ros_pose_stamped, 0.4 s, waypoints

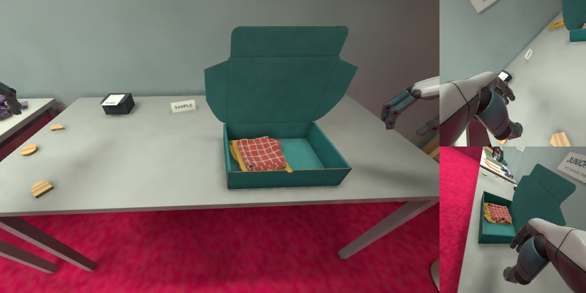R 602 -577 206, 0 0 -100, 58 81 0, 50, tips 21 23 153, 30 93 155, 6 93 154. L 709 574 238, 1 1 -100, -90 43 -1, 59, tips 21 -18 153, 30 -98 155, 6 -98 155. Base. Head -5 42. Camera 247 -7 492, 74 -7 -67, -9 -100 0
right_pose: {position: {x: 0.6022, y: -0.5770, z: 0.2061}, orientation: {x: -0.306, y: -0.952, z: 0.000, w: 0.000}}
right_gripper: {position: 0.0500}
right_thumb: {thumb_x: 0.0212, thumb_y: 0.0227, thumb_z: 0.1534}
right_index: {index_x: 0.0298, index_y: 0.0932, index_z: 0.1546}
right_middle: {middle_x: 0.0058, middle_y: 0.0930, middle_z: 0.1543}
left_pose: {position: {x: 0.7090, y: 0.5737, z: 0.2384}, orientation: {x: -0.536, y: 0.844, z: -0.001, w: 0.006}}
left_gripper: {position: 0.0593}
left_thumb: {thumb_x: 0.0209, thumb_y: -0.0181, thumb_z: 0.1531}
left_index: {index_x: 0.0300, index_y: -0.0977, index_z: 0.1546}
left_middle: {middle_x: 0.0059, middle_y: -0.0980, middle_z: 0.1547}
base: {forward: 0.0000, left: 0.0000, turn_left: 0.000}
head: {pan: -0.089, tilt: 0.734}

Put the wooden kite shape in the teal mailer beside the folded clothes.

right_pose: {position: {x: 0.5883, y: -0.5988, z: 0.2061}, orientation: {x: -0.307, y: -0.952, z: 0.001, w: 0.001}}
right_gripper: {position: 0.0499}
right_thumb: {thumb_x: 0.0211, thumb_y: 0.0228, thumb_z: 0.1534}
right_index: {index_x: 0.0298, index_y: 0.0931, index_z: 0.1546}
left_pose: {position: {x: 0.7092, y: 0.5735, z: 0.2383}, orientation: {x: -0.536, y: 0.844, z: 0.000, w: 0.006}}
left_gripper: {position: 0.0598}
left_thumb: {thumb_x: 0.0210, thumb_y: -0.0179, thumb_z: 0.1531}
left_index: {index_x: 0.0299, index_y: -0.0983, index_z: 0.1546}
left_middle: {middle_x: 0.0060, middle_y: -0.0984, middle_z: 0.1547}
base: {forward: 0.0123, left: 0.0208, turn_left: 0.000}
head: {pan: -0.090, tilt: 0.732}
